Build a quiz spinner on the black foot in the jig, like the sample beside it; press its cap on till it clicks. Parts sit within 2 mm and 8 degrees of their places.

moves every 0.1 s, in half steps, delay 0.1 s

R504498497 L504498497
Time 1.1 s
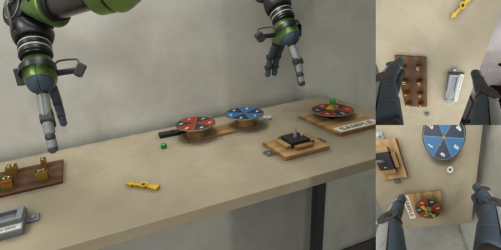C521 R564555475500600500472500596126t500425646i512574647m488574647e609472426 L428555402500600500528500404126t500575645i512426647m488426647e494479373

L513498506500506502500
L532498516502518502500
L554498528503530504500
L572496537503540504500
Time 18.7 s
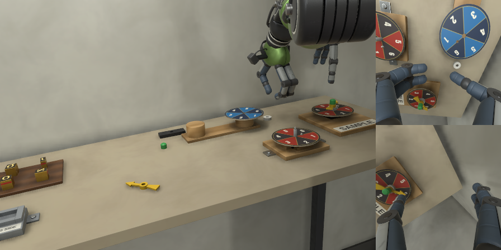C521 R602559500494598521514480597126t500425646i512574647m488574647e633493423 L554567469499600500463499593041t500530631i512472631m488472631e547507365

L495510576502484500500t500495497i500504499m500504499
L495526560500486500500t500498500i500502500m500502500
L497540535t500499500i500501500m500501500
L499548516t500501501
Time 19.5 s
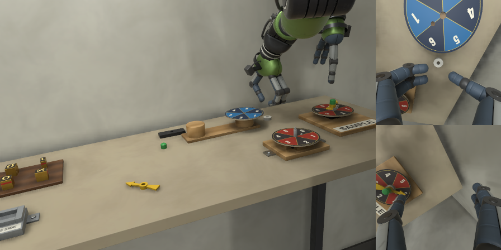C521 R602559500494598521514480597126t500425646i512574647m488574647e633493423 L553578483499600500453499588035t500526630i512475630m488475630e549499385

L500516498
L500512498
hold
L500504498
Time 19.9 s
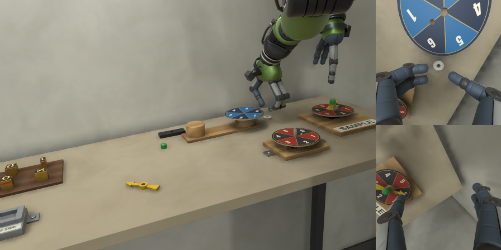C521 R602559500494598521514480597126t500425646i512574647m488574647e633493423 L553581483499600500453499588034t500526630i512475630m488475630e550498386

hold
hold
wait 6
L497508496
L497520496502498500500
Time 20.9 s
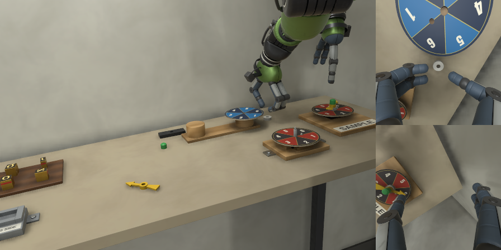C521 R602559500494598521514480597126t500425646i512574647m488574647e633493423 L553582483499600500453499588034t500526630i512475630m488475630e550498386

L497528496
L499530496
L499526496
L500522498
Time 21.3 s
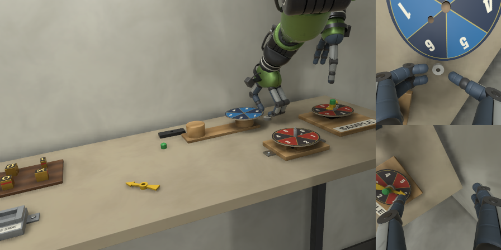C521 R602559500494598521514480597126t500425646i512574647m488574647e633493423 L553587483499600501452499588034t500526630i512475630m488475630e550497388

L500516498
L500514498
L499510496
R500498498
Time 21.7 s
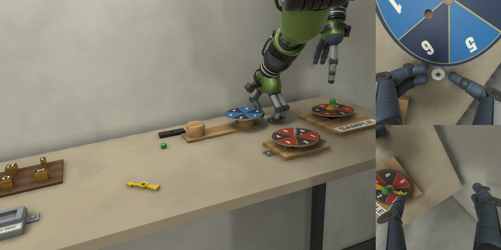C521 R602559500494598521514480597126t500425646i512574647m488574647e633493423 L553589483499600501452499588034t500526629i512475630m488475630e550496390

L499506496500500500500
hold
Lt500502501
Lt500497501i500504501m500504501
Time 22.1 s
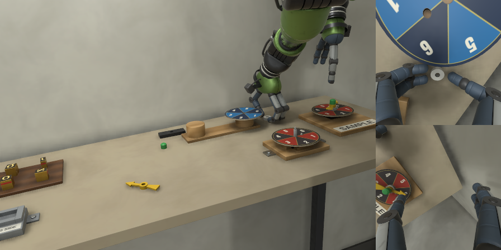C521 R602559500494598521514480597126t500425646i512574647m488574647e633493423 L553590484499600502452498588033t500525629i512475630m488475630e550495390

Lt500496501
Li500505501m500505501
Lt500496500i500505500m500505500
L500506492t500495500i500505500m500505500
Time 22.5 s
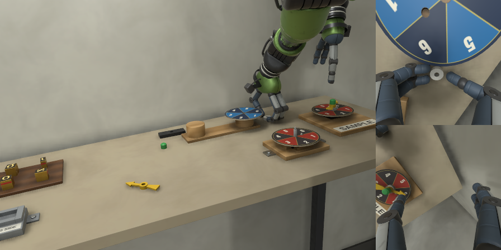C521 R602559500494598521514480597126t500425646i512574647m488574647e633493423 L553589484499600502452498588026t500522629i512479631m488479631e550495390

Li500505500m500505500
Lt500496501i500505500m500505500
Lt500496501i500505500m500505500
Lt500501501i500499500m500505500
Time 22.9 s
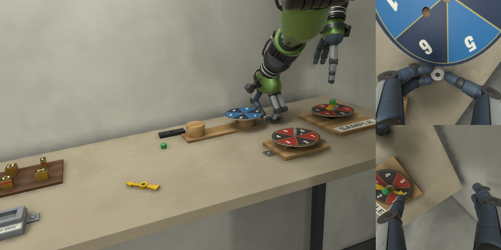C521 R602559500494598521514480597126t500425646i512574647m488574647e633493423 L553590484499600502452498588017t500518629i512484631m488484631e550496390

Li500499500m500505500
Lt500498499i500502499m500501499
Lt500496499i500504499m500501499
L499504494
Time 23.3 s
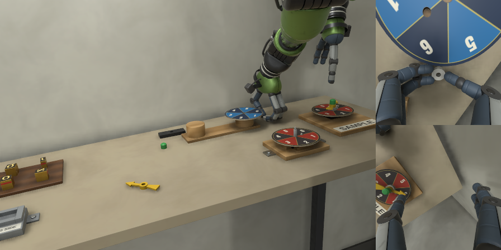C521 R602559500494598521514480597126t500425646i512574647m488574647e633493423 L553590484499600502452498588016t500518629i512484631m488486631e550496390

L499498494
L500488492m500502499
L499468494
L501448494
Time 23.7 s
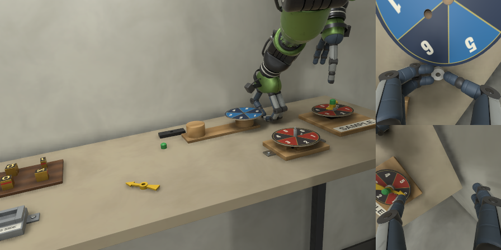C521 R602559500494598521514480597126t500425646i512574647m488574647e633493423 L553589483499600501452498588015t500517629i512484631m488486631e550496390

L502426477
L503418453500502500500
L505432420500504500500
L506456393498508500500
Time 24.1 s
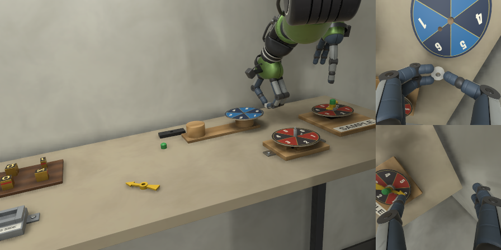C521 R602559500494598521514480597126t500425646i512574647m488574647e633493423 L553576479499600502453498588015t500517629i512484631m488486631e549501381

L508476374498508500500
L509482368498508500500
L509484368498508498500
L507484370498506498500
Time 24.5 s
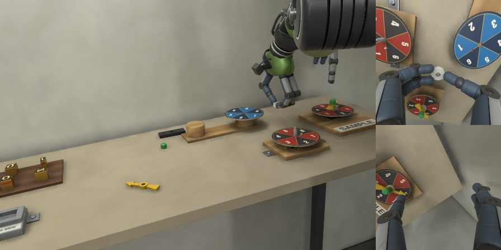C521 R602559500494598521514480597126t500425646i512574647m488574647e633493423 L555571455499600501457498590015t500517629i512484631m488486631e545509353

L508484374498506498500
L508488382500506500500
L506500405500506500500
L503512434
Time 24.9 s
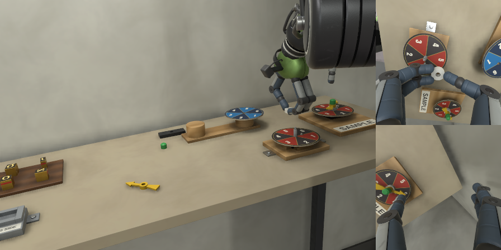C521 R602559500494598521514480597126t500425646i512574647m488574647e633493423 L556569436500600501461499592015t500517629i512484631m488486631e542509338

L503520465
L501522485
L501518496
L502512500
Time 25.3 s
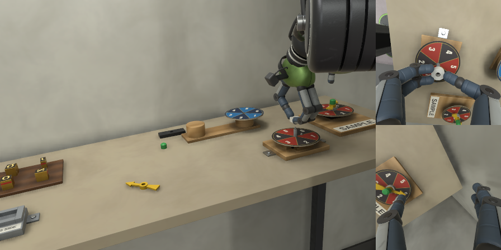C521 R602559500494598521514480597126t500425646i512574647m488574647e633493423 L556573430500600501462499592015t500517629i512484631m488486631e539509330

hold
L500502498
hold
hold
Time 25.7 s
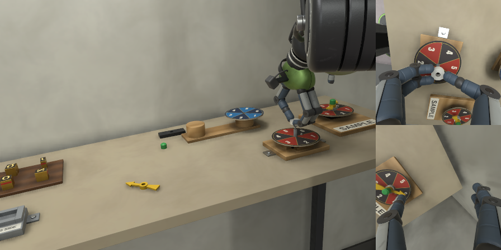C521 R602559500494598521514480597126t500425646i512574647m488574647e633493423 L556574430500600501462499592015t500517629i512484631m488486631e539509330

hold
L502504500500500498500
L502510500
L502514500
L502516498
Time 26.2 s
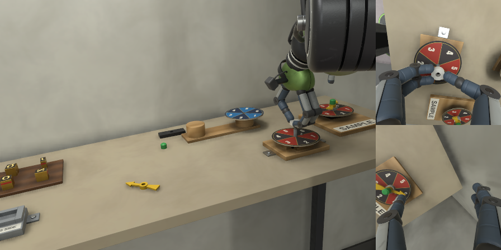C521 R602559500494598521514480597126t500425646i512574647m488574647e633493423 L557575430501600501461500592015t500517629i512484631m488486631e539509331

L502514498
hold
L500504498
hold
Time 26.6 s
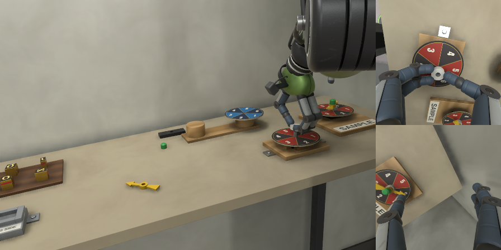C521 R602559500494598521514480597126t500425646i512574647m488574647e633493423 L557577430500600501462500592015t500517629i512484631m488486631e539509331

hold
hold
L502502498
L502506500
L502506500
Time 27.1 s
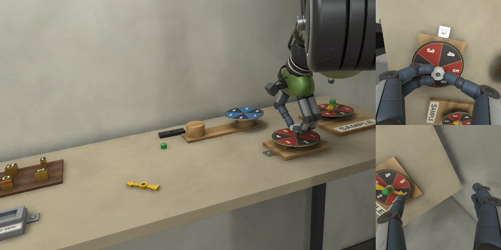C521 R602559500494598521514480597126t500425646i512574647m488574647e633493423 L557578430501600501462500592015t500517629i512484631m488486631e539509331

L500506500
hold
hold
hold
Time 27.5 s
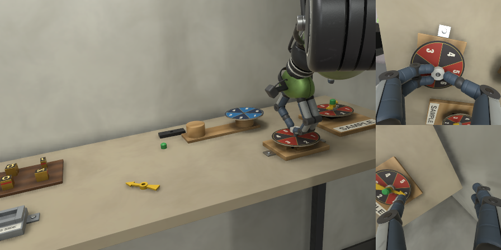C521 R602559500494598521514480597126t500425646i512574647m488574647e633493423 L557579430501600501462500592015t500517629i512484631m488486631e540509331

L500504498
L500510498
L500514498
L502514498
L502510498
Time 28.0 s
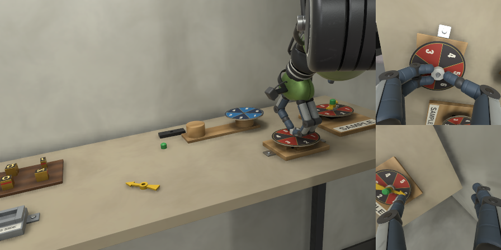C521 R602559500494598521514480597126t500425646i512574647m488574647e633493423 L557580430501600501461500592015t500517629i512484631m488486631e540509332

L502506500i500504498
hold
hold
L500500498
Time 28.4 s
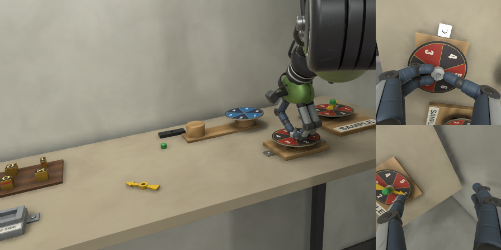C521 R602559500494598521514480597126t500425646i512574647m488574647e633493423 L557582430501600501462499592015t500517629i512484631m488486631e540509332

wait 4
L500502498
hold
hold
Lt500498499i500503498m500502499
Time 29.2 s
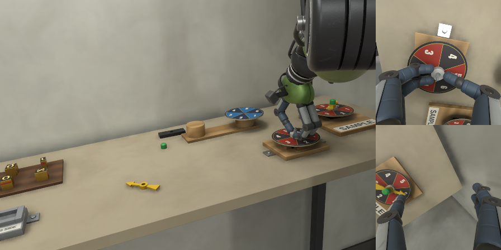C521 R602559500494598521514480597126t500425646i512574647m488574647e633493423 L557582430500600501462499592015t500517629i512484631m488486631e540509332

Lt500499500i500501500m500501500
Lt500501500i500499500m500499500
Lt500502500i500498500m500498500
Lt500504500i500496500m500496500
Lt500505500i500495500m500495500
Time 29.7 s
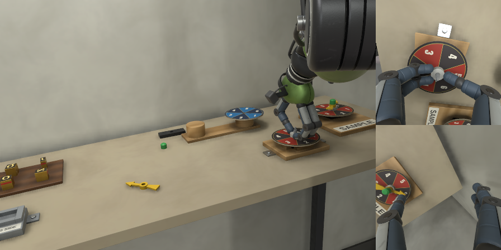C521 R602559500494598521514480597126t500425646i512574647m488574647e633493423 L557582430500600501462499592017t500518629i512483631m488485631e540509332

Lt500509501i500492500m500492500
Lt500509501i500492500m500493500
Lt500508502i500493500m500494500
Lt500506502i500497500m500498500
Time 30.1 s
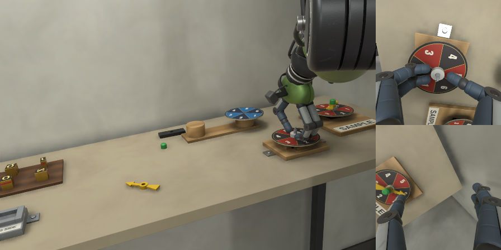C521 R602559500494598521514480597126t500425646i512574647m488574647e633493423 L557582430500600501462499592030t500524628i512477631m488478631e540509332

L500496498i500501500
L500478498t500501501i500501500m500501500
L497458496500498498500t500496499i500503499m500503499
L476448490500482498500
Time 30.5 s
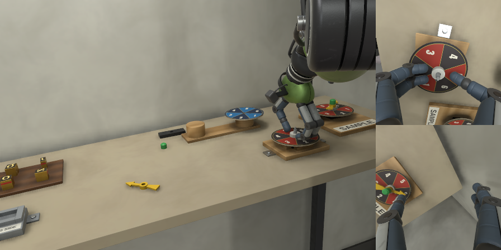C521 R602559500494598521514480597126t500425646i512574647m488574647e633493423 L557581430500600501461500592037t500529630i512474631m488476631e540509332

L451454479500462500500t500495498
L427472469500444500500t500499500i500500501m500498500
L414486466498434500500i500500501
L408496465498430500500
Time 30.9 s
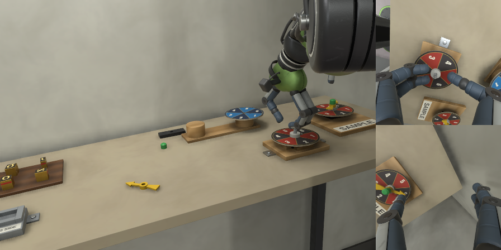C521 R602559500494598521514480597126t500425646i512574647m488574647e633493423 L550573428501600501445500583030t500524628i512476630m488478630e539508328

L408498467498430502500t500501501
L408500465498430502500
L408500465498430502500
L408500465498428502500
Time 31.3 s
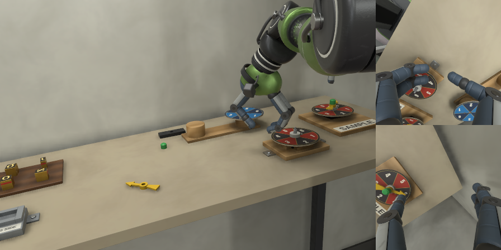C521 R602559500494598521514480597126t500425646i512574647m488574647e633493423 L533573422501600500415501553032t500525629i512476631m488476630e541508326

L408498465498428502500
L408498465500430502500
L408500465500430502500
L406500465498430502500
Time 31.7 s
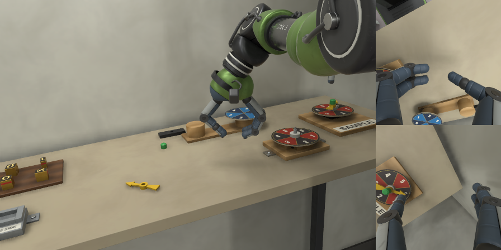C521 R602559500494598521514480597126t500425646i512574647m488574647e633493423 L517573416501600500401501512033t500525630i512476631m488476630e544508328

L406500465498428502500
L408498465498430502500
L408498465498430502500
L408498465498430502500
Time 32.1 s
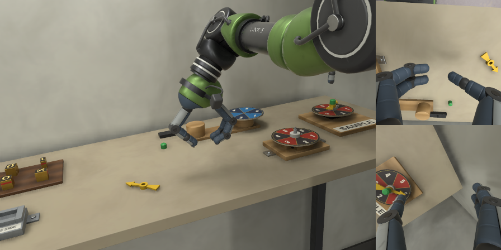C521 R602559500494598521514480597126t500425646i512574647m488574647e633493423 L500573410500600501405501469033t500525630i512476631m488476630e545509334

L408498465498428502500
L408500465498428500500
L408500465498430500500
L410500467498432502500
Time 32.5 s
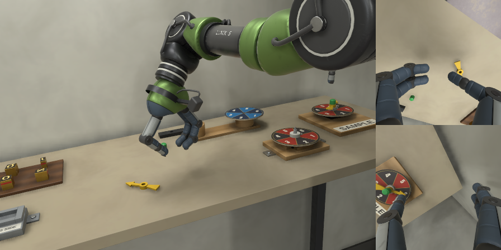C521 R602559500494598521514480597126t500425646i512574647m488574647e633493423 L483573404500600500428500431033t500525630i512476631m488476630e542509343

L416504467498436502500
L442520477498454502500
L471538485
L493542495
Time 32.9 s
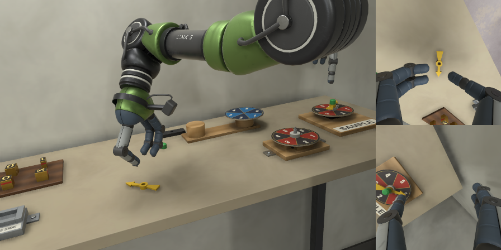C521 R602559500494598521514480597126t500425646i512574647m488574647e633493423 L468574399500600499459499409033t500525630i512476631m488476630e534509351

L500532498
L502520500
L502512498
L502506498
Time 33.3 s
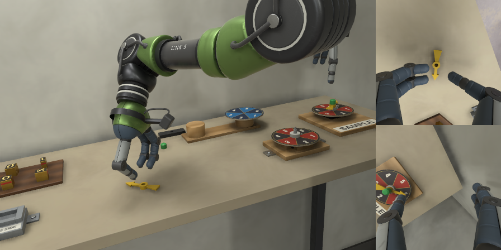C521 R602559500494598521514480597126t500425646i512574647m488574647e633493423 L467581398499600499461499408033t500525630i512476631m488476630e532508353

hold
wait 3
L502498500
L504498499
hold
